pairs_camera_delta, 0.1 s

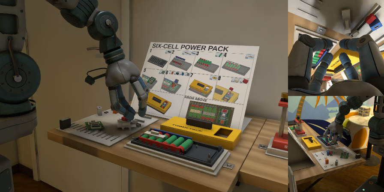R -23 45 746, 35 91 21, 72 -40 57, 28, tips 0 -24 157, 23 0 157, 0 23 158, -23 0 158. Base. Camera 1095, 2 -97 -24

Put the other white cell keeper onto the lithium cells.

position x=-16 y=-2 z=+23 rotation rx=-0.5 ry=-6.7 rz=-8.3 index index_x=+0 index_y=+0 index_z=+0 middle middle_x=+0 middle_y=+0 middle_z=+0 ring ring_x=+0 ring_y=+0 ring_z=+0 | base forward=+0 left=+0 turn_left=+0.0
